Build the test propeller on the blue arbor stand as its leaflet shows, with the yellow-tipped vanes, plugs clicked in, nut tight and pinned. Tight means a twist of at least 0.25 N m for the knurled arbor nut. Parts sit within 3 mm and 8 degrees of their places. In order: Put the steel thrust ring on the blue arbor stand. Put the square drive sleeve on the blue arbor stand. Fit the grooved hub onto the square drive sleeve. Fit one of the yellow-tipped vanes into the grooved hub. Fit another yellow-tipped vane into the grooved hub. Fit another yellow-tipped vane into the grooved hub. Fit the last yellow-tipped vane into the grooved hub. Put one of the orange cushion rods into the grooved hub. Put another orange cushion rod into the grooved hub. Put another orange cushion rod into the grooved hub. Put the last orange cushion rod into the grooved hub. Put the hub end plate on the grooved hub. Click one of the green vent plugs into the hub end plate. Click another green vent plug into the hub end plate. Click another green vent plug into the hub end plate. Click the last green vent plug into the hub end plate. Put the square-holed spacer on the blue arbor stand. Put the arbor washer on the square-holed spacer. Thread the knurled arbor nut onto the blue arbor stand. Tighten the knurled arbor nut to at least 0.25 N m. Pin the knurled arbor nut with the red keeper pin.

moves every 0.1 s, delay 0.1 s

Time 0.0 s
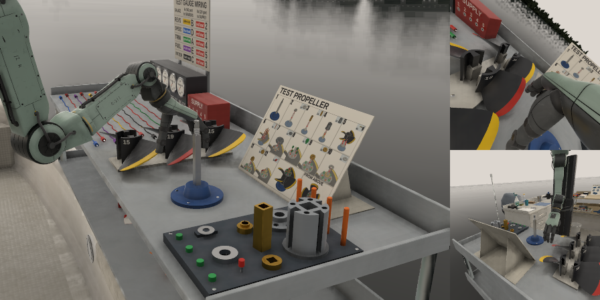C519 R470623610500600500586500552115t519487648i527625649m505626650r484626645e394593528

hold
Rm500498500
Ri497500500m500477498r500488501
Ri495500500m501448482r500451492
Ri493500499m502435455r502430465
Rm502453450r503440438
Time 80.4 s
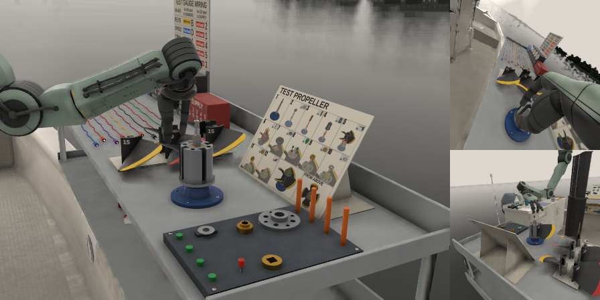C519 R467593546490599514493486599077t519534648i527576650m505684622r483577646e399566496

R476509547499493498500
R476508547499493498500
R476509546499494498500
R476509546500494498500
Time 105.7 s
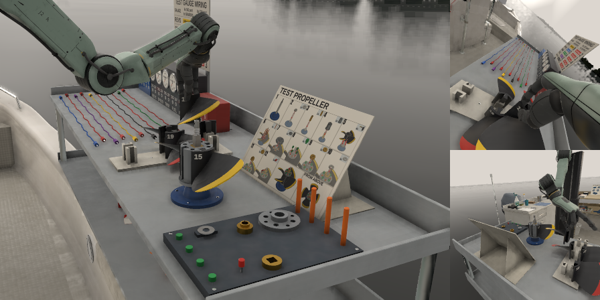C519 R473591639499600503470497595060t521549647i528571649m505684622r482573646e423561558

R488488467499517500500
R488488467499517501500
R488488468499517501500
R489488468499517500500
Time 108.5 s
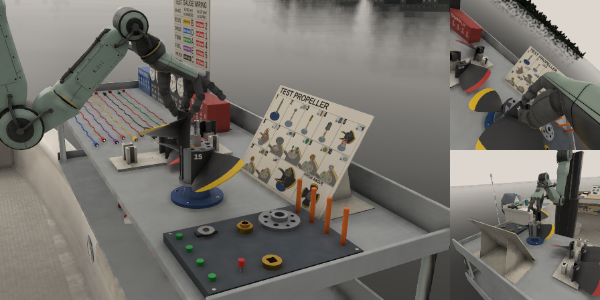C519 R473584566502600501586498552060t521549647i528571649m505684622r482573646e386582523

R499501499502503497500
R499503499502502497500
R499505499
R500506500
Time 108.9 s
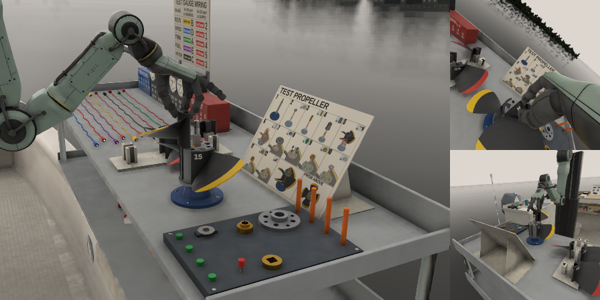C519 R473585566506600503587493549060t521549647i528571649m505684622r482573646e382583522

R500507500
R500506500
R500503500
R499501500
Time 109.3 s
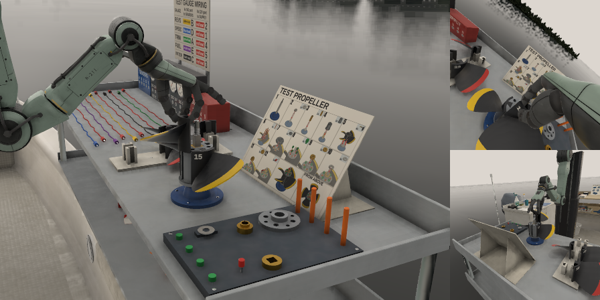C519 R473588566506600503587493549060t521549647i528571649m505684622r482573646e380583521

hold
R500499500
hold
hold
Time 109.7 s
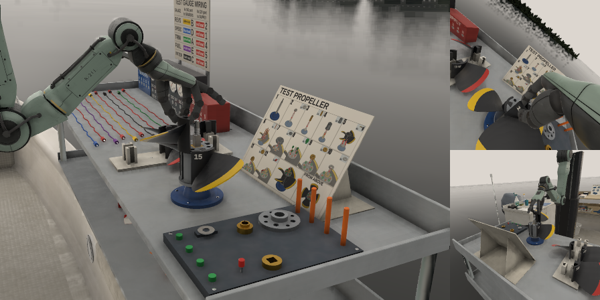C519 R473588566506600503587493549060t521549647i528571649m505684622r482573646e380583521

hold
R500505500
R500511500
R499518500
R499523500
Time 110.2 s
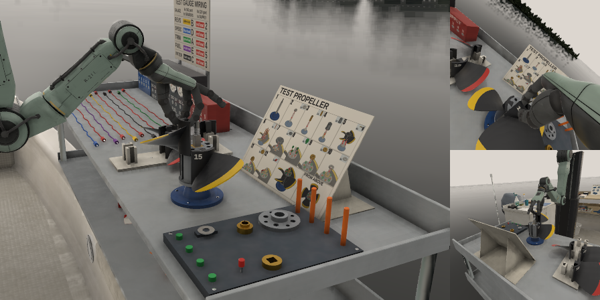C519 R473591566506600503587493549060t521549647i528571649m505684622r482573646e378583521

R500525499
R500523499
R500518500
R500511500
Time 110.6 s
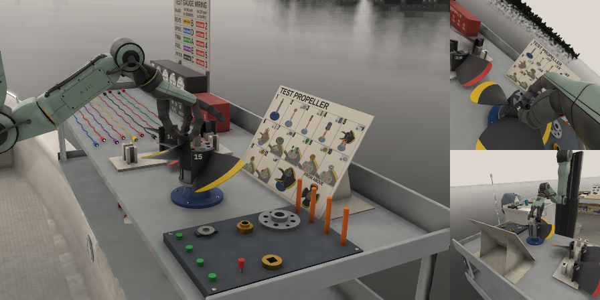C519 R473602566506600503587493549060t521549647i528571649m505684622r482573646e373584518

R499505500
hold
hold
R500499500
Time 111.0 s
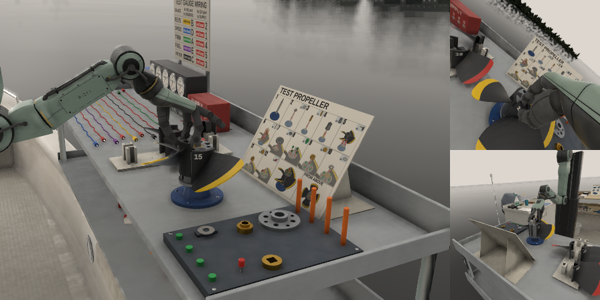C519 R473605566506600503587493549060t521549647i528571649m505684622r482573646e371584518

Rt501508496i500500499r500504500
Rt499485499i500508499r500507500
Rt499484498i500508499r500509500
Rt498482498i500509499r500505500
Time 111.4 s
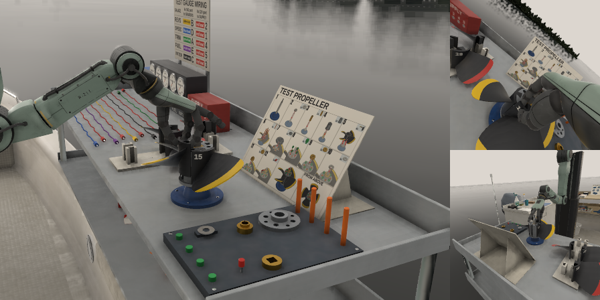C519 R473605566506600503587493549067t521543645i528575648m505684622r482578646e371584518

R500501500t499493501i500501501r500499500
R500501500t499501503i499496501r501496500
Rt500505504i499493501r501496500
Ri500496501
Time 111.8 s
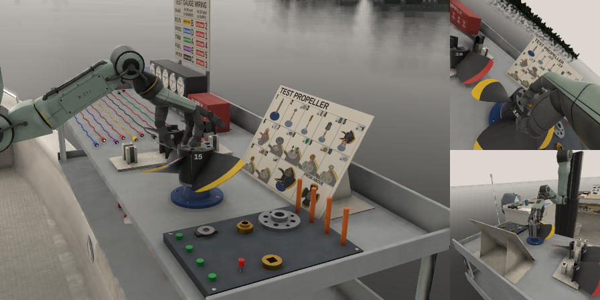C519 R473605566506600503587493549079t519533647i527577649m505684622r483579646e371584518

hold
hold
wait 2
R500495500
R500489500
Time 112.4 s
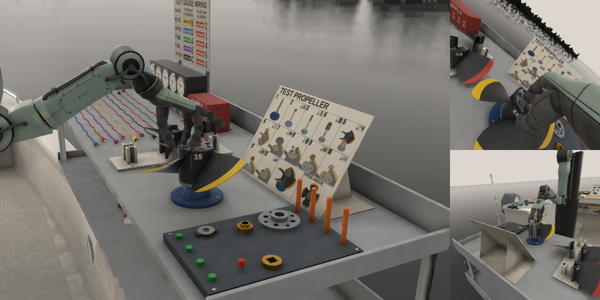C519 R473605566506600503587493549074t520536649i528575650m505684622r483577646e371584518

R500481500
R500474500
R500470500
R500471500
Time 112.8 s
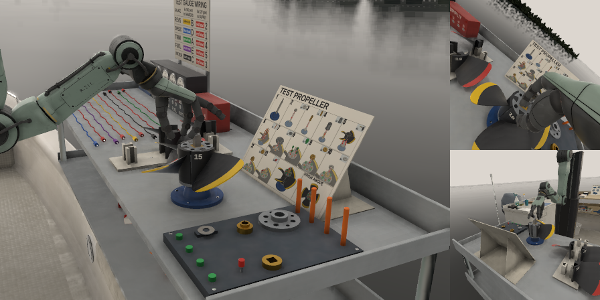C519 R473597566506600503587493549074t520536649i528575650m505684622r483577646e375583519

R500478500
R500486500
R500494500
hold
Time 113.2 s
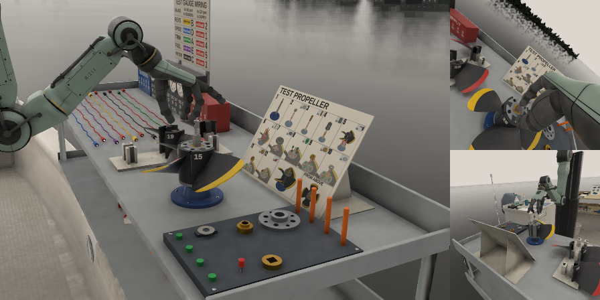C519 R473587566506600503587493549074t520536649i528575650m505684622r483577646e380583521

hold
Rt500483500i503516500m502468524r502482486
Rt500481500m503413528r503467450
Rt500479500i502521500m502423522r502476442
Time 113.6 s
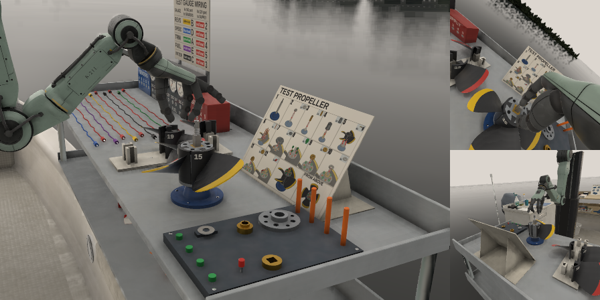C519 R473587566506600503587493549076t520533649i528578650m506678628r484573643e381583521

Rt500485500i501516500m501459504r501493457
Rt500487500i500515500m500497499r501502480
Rt500488500i500513500m500507500
Rt500489500i500512500m500509500r500500496
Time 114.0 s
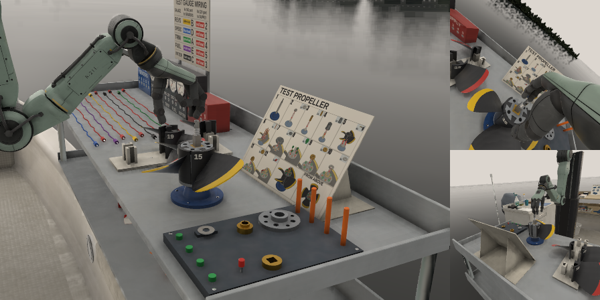C519 R473587566506600503587493549075t520510649i531602650m508605650r486549584e381583521

Rt500489500i500511500m500510500
Rt500490500i500509500m500511500
Rt501494500i500509499m500511499
Rt500491498i500507499m500509499
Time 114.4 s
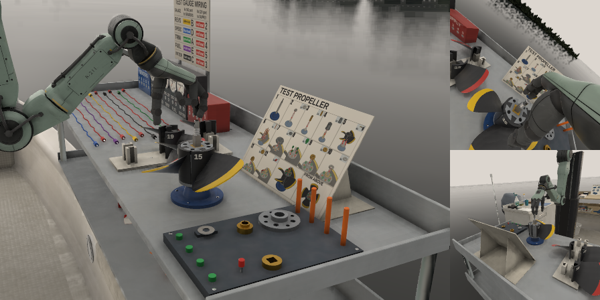C519 R473587566506600503587493549103t519496649i531617650m508617650r486549580e381583521

hold
R500500502t500503500i500495500m500496500
R499502508500497501500t500510501i500490501m500491500
R498504516500493501500t500513501i500488500m500488500
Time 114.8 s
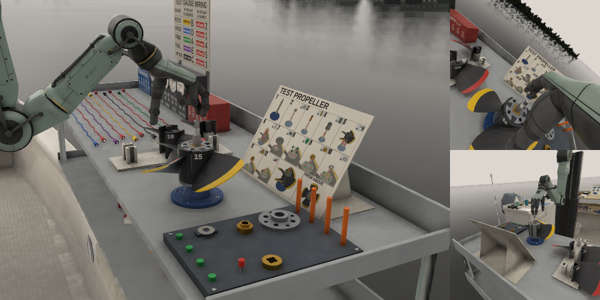C519 R473587566506600503587493549115t519489648i531622650m508624649r486549580e381583521

R497506527500489502500t500512500i500490500m500489500
R496508536501486502500t500511500i500490500m500489500
R496508541501483502500t500511500i500490500m500489500
R495509543501482503500t500511500i500489500m500489500
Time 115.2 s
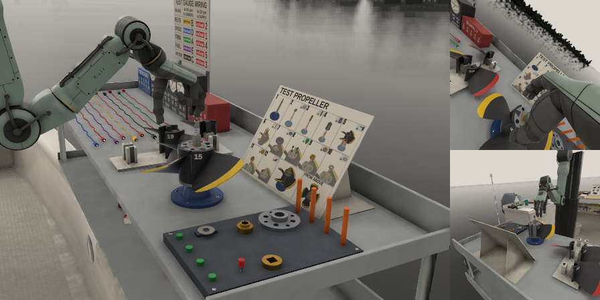C519 R471590577503600504578495562085t520505649i531607650m508610650r486549580e385583524

R495509543502483503500t500511500i500489500m500489500
R495509543502483503500t500510500i500489500m500489500
R495509543501482502500t500509500i500489500m500489500
R495509543501482502500t500509500i500489500m500489500
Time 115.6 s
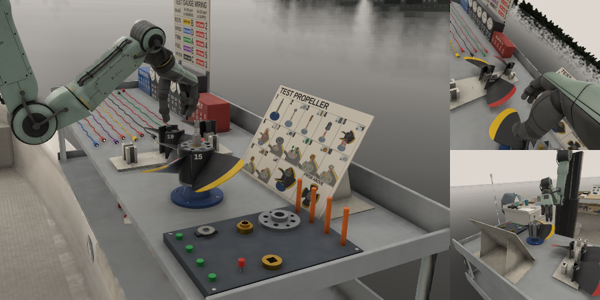C519 R469594596497600505559498580057t520518649i531594650m508596650r486549580e392581530

R495509543502483503500t500509500i500489500m500489500
R496509544501483503500t500509500i500495500m500490500
R495509544501483502500t500503500i500496500m500495500
R495509543501483502500t500503500i500498500m500497500
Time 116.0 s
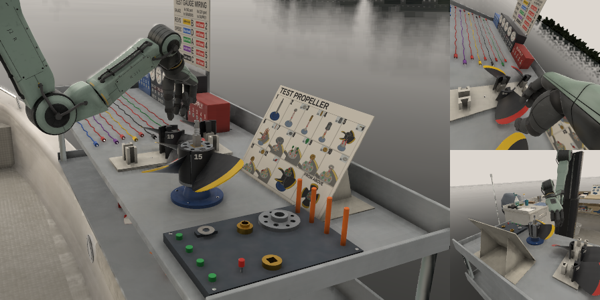C519 R466598615492600503536500593033t520529649i531581650m508582650r486549580e401577538

R495509543500483502500
R495509544500482502500t500509498i499495499m500496499r500500498
R495509544500482502500t500502500i500499500m500499500r500499500
R496508542500484502500t500504499i500498499m500498499r500500499
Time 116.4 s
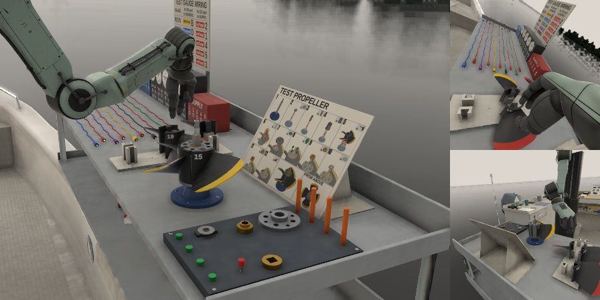C519 R464602634488599499510502600026t520533648i530578650m508578649r486549579e410571550

R496508539500485502500t500498501i501502501m500502501r500500501
R496508537500485502500i500502500
R496508531500488502500
R497510525501491501500t500499500
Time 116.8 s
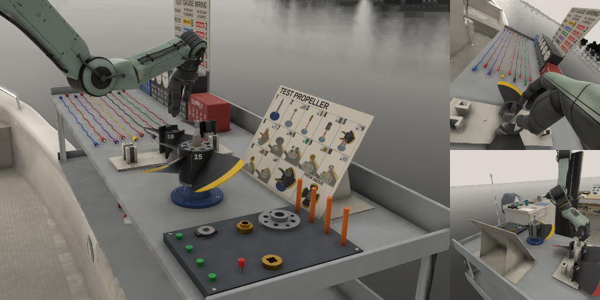C519 R462606651485599494485504599025t520534649i531578650m508578650r486548579e419559565

R498512522501492500500
R498515518501493500500
R499522510501496500500
R500526503
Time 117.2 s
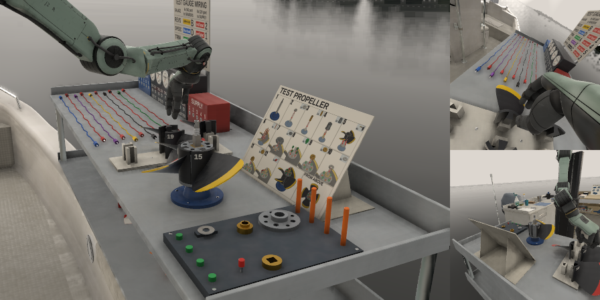C519 R460612661484598492472503596026t520534649i530579650m508579650r486548580e425548575

R501521501500500500500
R500514500
R500509500
R499507499
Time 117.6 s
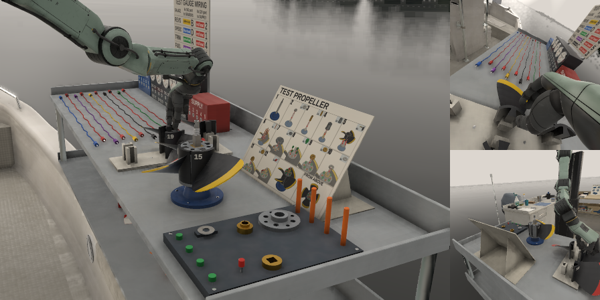C519 R460621662484598492471503596027t520534649i530579650m508579650r486548580e427544578

hold
hold
hold
hold
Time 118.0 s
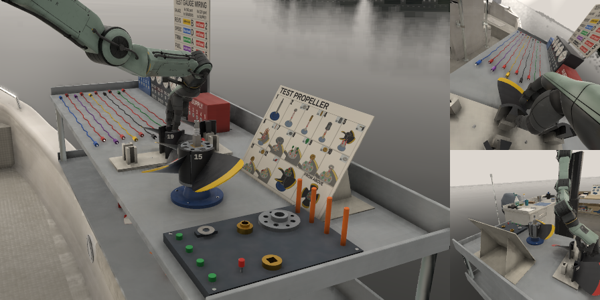C519 R460623662484598492471503596027t519534649i530579650m508579650r486548580e427544578

R500501500
hold
hold
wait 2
R499501500500501499500
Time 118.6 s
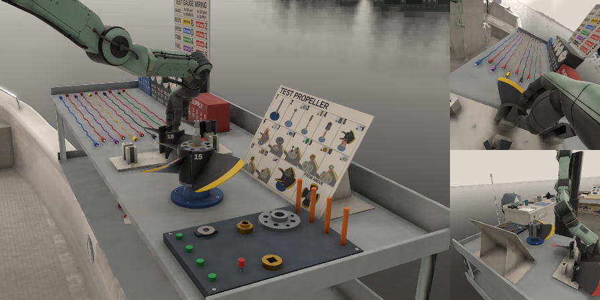C519 R460623662484598492471503596027t519533649i530579650m508579650r486548580e427544578

R499502500
hold
hold
R501500500
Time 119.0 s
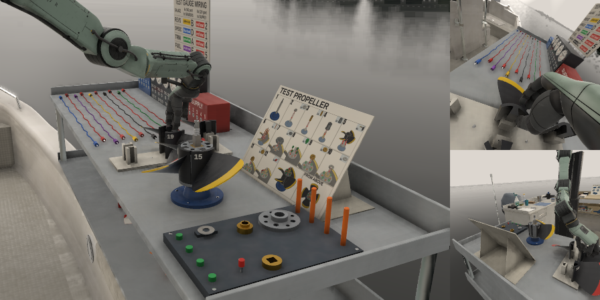C519 R460624662485599492472504596027t519533649i530579650m508579650r486548580e426545577

hold
R501499501
hold
R500500500
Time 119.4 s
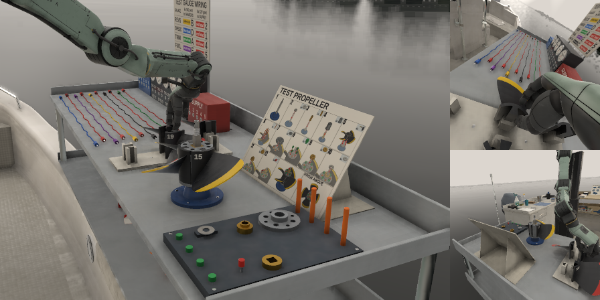C519 R460623662485599492472503596027t519533649i530579650m508579650r486548580e427544578

hold
hold
hold
Rt502520498i497489499m497487497
Rt506535488i497483494m498484492
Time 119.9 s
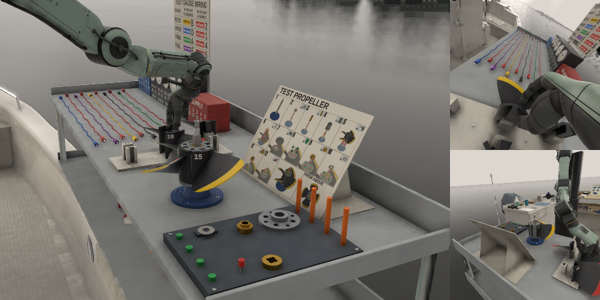C519 R460623662485599492472503596026t519534649i530579650m508579650r486548580e427544578

Rt506536486i498483494m499484492
Rt507539479i499484493m500485491
Rt506538477i499484492m500486490
Rt505538477m501486490
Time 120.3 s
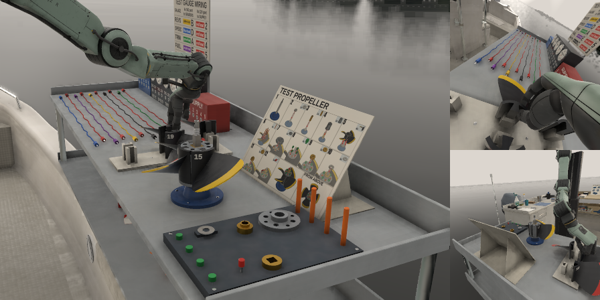C519 R461624661485598492472504596000t523547647i528568647m505561642r486548580e427545577

R497498505501500500500
R497497504i498486494m499486490
hold
Rm501487490
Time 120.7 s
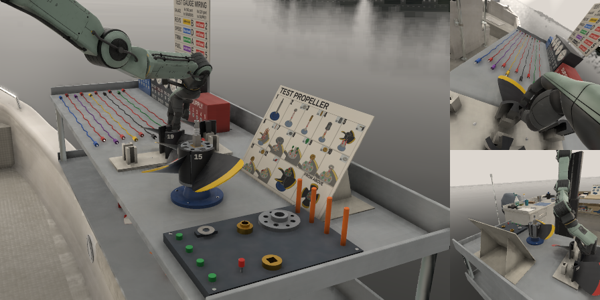C519 R461624661485599492472503596000t523546646i528567646m506561641r486548580e426546577

R498497504
hold
hold
R499496503
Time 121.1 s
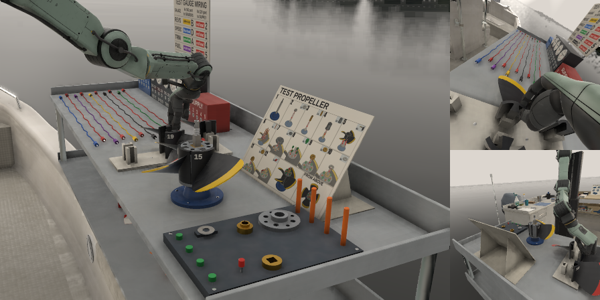C519 R461624661485599492472503596000t522547646i527567646m506561641r486548580e426546577

R500494502
R500488502
R500481503
R500473503
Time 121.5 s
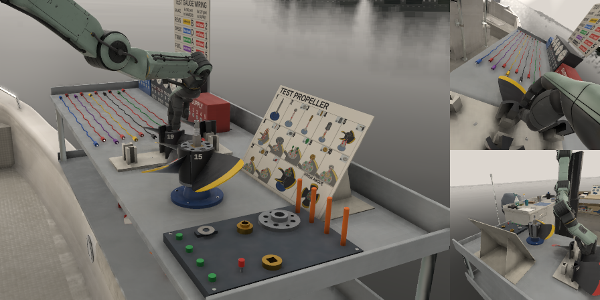C519 R461623661485598492472503596000t522547646i527568647m505561641r486548580e426547576

R500467502
R500466501
R501470500
R502470499499501500500
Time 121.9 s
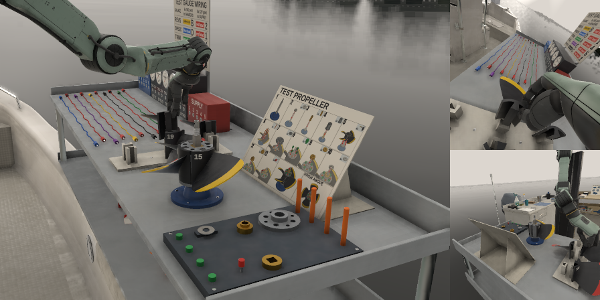C519 R460610661485599493472502596000t523548645i527569647m505561641r486548580e424549575

R503469496500502500500
R505474485501506501500
R508481475502511501500
R511486468502514501500
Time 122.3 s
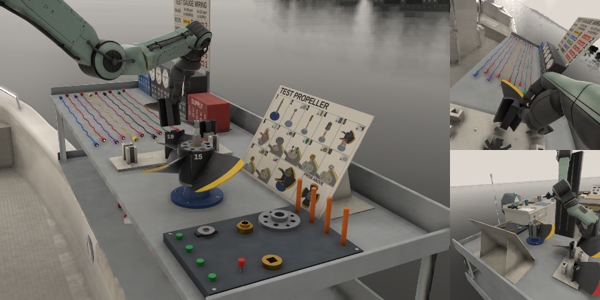C519 R463599657485599495479502598000t525550644i527571648m506561640r486548580e423552572

R514488463502516501500
R515491460503517501500
R515492460503517501500
R515491460503518501500
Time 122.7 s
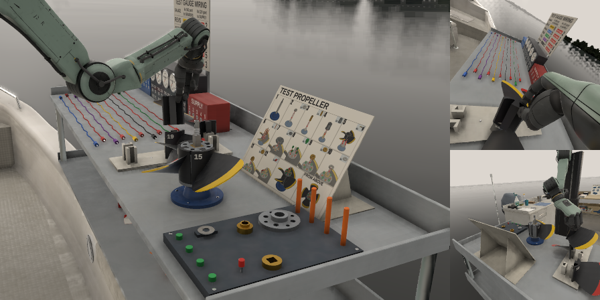C519 R469594641484599504504497600000t525550644i527571648m506561640r486548580e419563558

R515491460503518500500
R515492460503517500500
R514492460502517500500
R515491460502518500500
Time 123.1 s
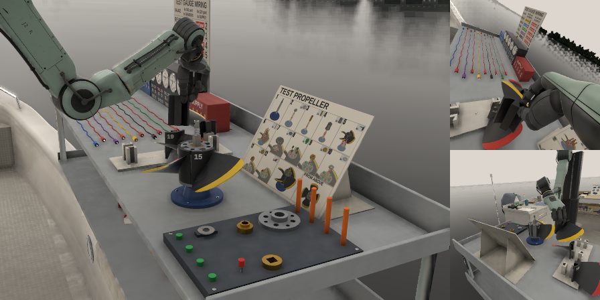C519 R475590624487598513531492595000t526551644i527571648m506561640r486548580e413571545

R515491460503518499500
R515491460503518499500
R514491460502518499500
R514491461502518498500
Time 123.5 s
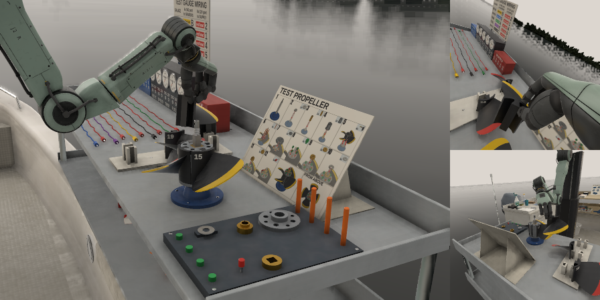C519 R482586607492598520555487582000t526551644i527571648m506560640r486548580e407576535

R514492461502518498500
R514492461502517498500
R515491461502517498500
R515491461502518498500
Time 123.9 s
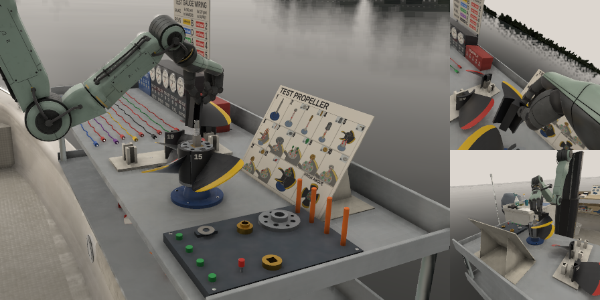C519 R488582589501597525575483564000t526551644i527572648m506560640r486548580e400579529

R514492461502518498500
R513497463502517498500
R512505467501515498500
R509511476501511498500
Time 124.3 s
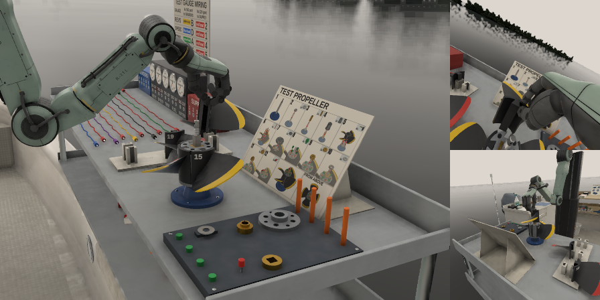C519 R494580573510596527588479542000t526551644i527572648m506560640r486548580e395581524

R505514490
R502511498499502499500
R500505501
R500502500500500500500
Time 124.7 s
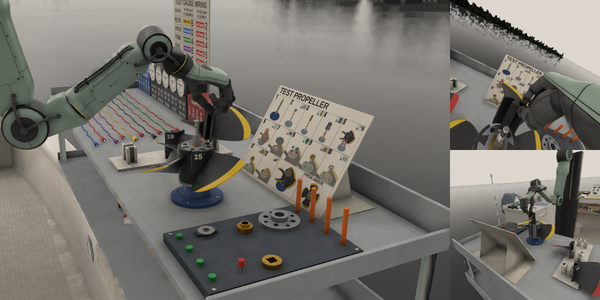C519 R496585568514596526591477535000t527552644i527572648m506560640r486548580e391582522

hold
hold
hold
hold
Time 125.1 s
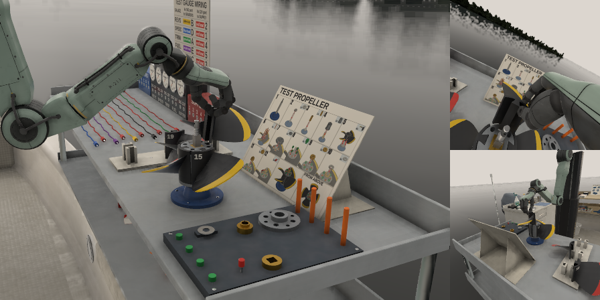C519 R497586568514596526591478535000t527552644i527572648m506560640r486548580e391582522

R499500500503496496500
R498500499505491493500
R498501497506490493500
R499500496506491494500
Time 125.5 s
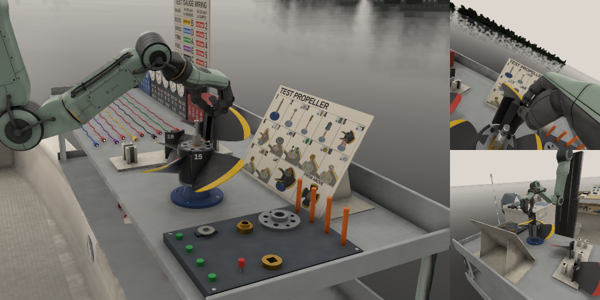C519 R496586568517593531586470541000t527552644i527572648m506560640r486548580e388582521

R500500498504494496500
hold
hold
hold
